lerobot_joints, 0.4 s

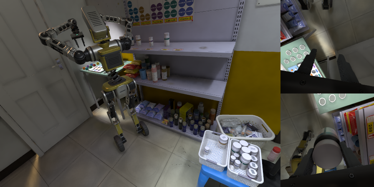R joints 128 38 -87 104 127 -107 54, 340 -135 1231, 0 0 -100, 32 -95 0, 57. L joints 135 38 -96 104 -49 102 -125, 340 136 1232, 0 -1 -100, 24 97 -1, 49. Torso joints 437. Base. Camera -1154 350 1448, 75 -39 -53, -54 -83 -15
{"right_j1.pos": 128.3, "right_j2.pos": 38.2, "right_j3.pos": -86.8, "right_j4.pos": 104.4, "right_j5.pos": 127.2, "right_j6.pos": -107.0, "right_j7.pos": 54.0, "right_grip.pos": 52, "left_j1.pos": 135.5, "left_j2.pos": 38.1, "left_j3.pos": -95.7, "left_j4.pos": 104.0, "left_j5.pos": -49.3, "left_j6.pos": 102.5, "left_j7.pos": -124.8, "left_grip.pos": 44, "t1.pos": 436.9, "forward.pos": 0.0, "left.pos": 0.0, "turn_left.pos": 0.0}

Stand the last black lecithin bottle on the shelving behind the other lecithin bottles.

{"right_j1.pos": 128.5, "right_j2.pos": 38.5, "right_j3.pos": -86.6, "right_j4.pos": 104.7, "right_j5.pos": 127.3, "right_j6.pos": -107.0, "right_j7.pos": 54.2, "right_grip.pos": 43, "left_j1.pos": 135.5, "left_j2.pos": 37.9, "left_j3.pos": -95.7, "left_j4.pos": 104.1, "left_j5.pos": -49.3, "left_j6.pos": 102.4, "left_j7.pos": -124.6, "left_grip.pos": 44, "t1.pos": 436.9, "forward.pos": 24.1, "left.pos": 0.5, "turn_left.pos": 3.0}
